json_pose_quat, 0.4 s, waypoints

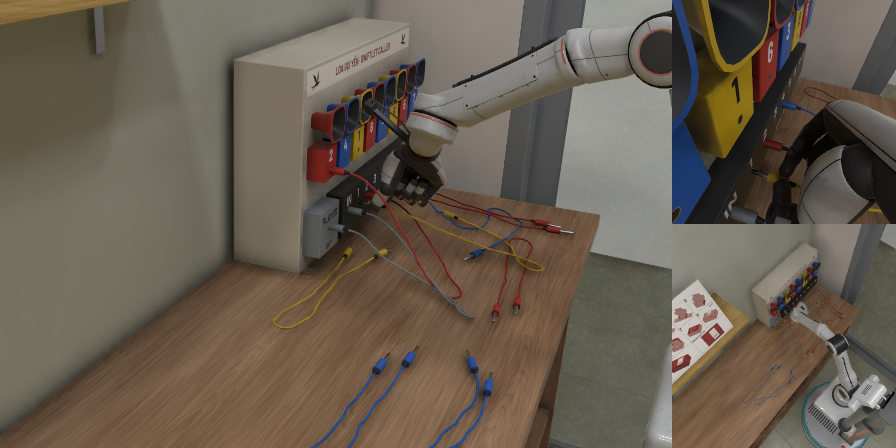R 761 -240 79, 45 8 -89, 4 -100 -7, 0, tips 25 51 155, 26 79 157, 9 64 89, -14 61 79, -31 60 72. Base. Camera 173 1243 684, 39 -84 -37, -90 -43 4
{"arm": {"position": [0.761, -0.240, 0.079], "rotation": [0.038, -0.972, -0.012, -0.231], "gripper": 0.000, "thumb": [0.025, 0.051, 0.155], "index": [0.026, 0.079, 0.157], "middle": [0.009, 0.064, 0.089], "ring": [-0.014, 0.061, 0.079], "little": [-0.031, 0.060, 0.072]}, "base": [0.000, 0.000, 0.000]}

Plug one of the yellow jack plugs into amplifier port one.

{"arm": {"position": [0.767, -0.239, 0.079], "rotation": [0.041, -0.969, -0.016, -0.242], "thumb": [0.027, 0.063, 0.149], "index": [0.028, 0.069, 0.152], "ring": [-0.014, 0.062, 0.080], "little": [-0.030, 0.059, 0.072]}}
